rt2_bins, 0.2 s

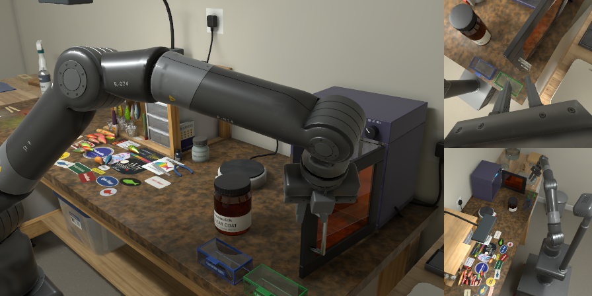R 424 -551 1067, 34 33 -88, 69 -72 0, 30. Camera -133 -906 1462, 64 66 -38, 71 -70 -2

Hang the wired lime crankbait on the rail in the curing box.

0 118 159 143 127 129 106 186
